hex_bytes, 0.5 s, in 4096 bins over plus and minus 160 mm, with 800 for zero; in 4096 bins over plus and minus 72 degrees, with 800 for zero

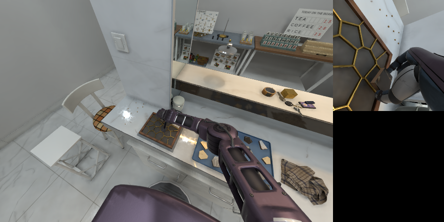R -23 630 430, 21 93 31, -80 -1 60, 24, tips 12 13 104, 13 64 105, 5 37 55, -8 35 49, -18 33 45. Base. Camera 687, 0 79 62, 100 0 0

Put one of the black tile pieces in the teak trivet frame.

80F88B8287F87FD7F0E08800800800800800800800800800800800800800800800800800800
